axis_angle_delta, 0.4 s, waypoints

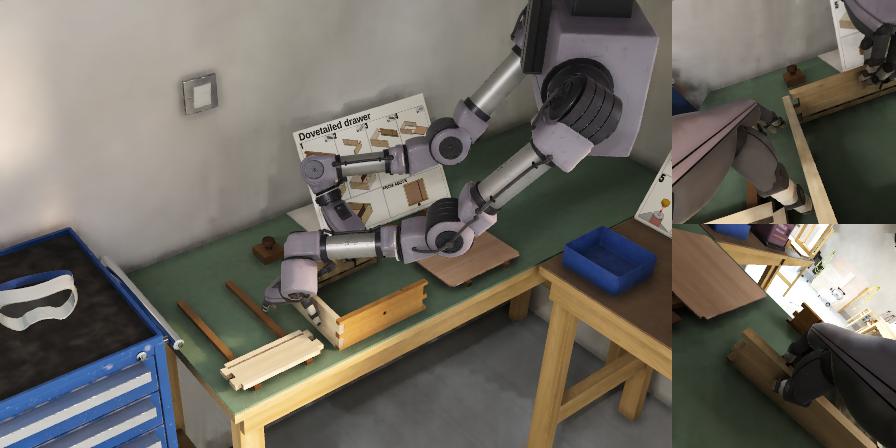R 459 -104 57, 1 4 -100, -77 64 2, 8, tips 15 35 124, 21 59 125, 5 57 125, -11 55 121, -29 54 109. L 560 95 40, -25 -24 -94, -72 70 1, 96, tips 15 12 123, 26 -104 125, 5 -106 125, -16 -106 122, -39 -100 104. Base. Camera 364 1618 1281, 6 -83 -55, -100 -8 1

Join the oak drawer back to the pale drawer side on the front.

right position: 0.5 0.6 0.0; rotation: 0.65 -0.76 -0.08 0.2; gripper: 0.0; thumb: 0.5 3.7 -1.9; index: -0.2 -2.4 -1.1; middle: 0.0 -1.2 -0.6; ring: 0.0 -0.6 -0.3; little: -0.1 0.0 0.0
left position: 0.0 0.0 0.0; thumb: 0.0 0.0 0.0; index: 0.0 -0.2 0.0; middle: 0.0 0.1 0.0; ring: 0.0 0.0 0.0; little: -0.1 -0.2 0.0
base: 0.0 0.0 0.0
